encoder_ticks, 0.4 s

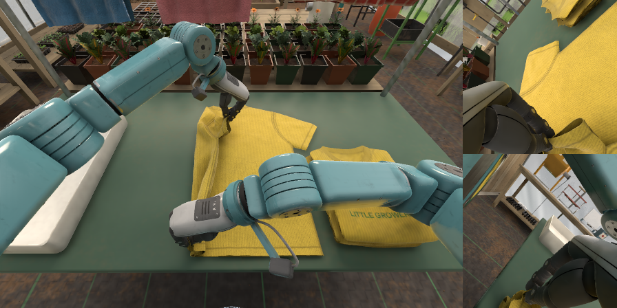R joints 74 25 -78 132 58 -55 13, 313 78 52, -1 26 -97, 0 97 26, 0, tips 15 41 125, 21 52 126, 3 46 125. L joints 91 8 -65 62 72 -74 -29, 644 6 74, 12 18 -98, -28 95 14, 0, tips 12 -42 124, 22 -49 125, 3 -46 124. Torso joints 188. Base. Head 0 50. Camera 198 0 435, 64 0 -77, 0 -100 0
2885,2335,1157,3552,2706,1422,2192,0,15,41,125,21,52,126,3,46,125,3080,2144,1312,2753,2872,1207,1713,0,12,-42,124,22,-49,125,3,-46,124,188,0,0,2048,2048,2618

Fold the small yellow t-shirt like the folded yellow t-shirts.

2964,2276,1177,3541,2771,1323,2244,0,19,77,108,19,29,114,6,36,120,3099,2201,1380,2776,2941,1165,1689,0,19,-75,108,18,-27,114,5,-37,119,187,0,0,2048,2048,2616
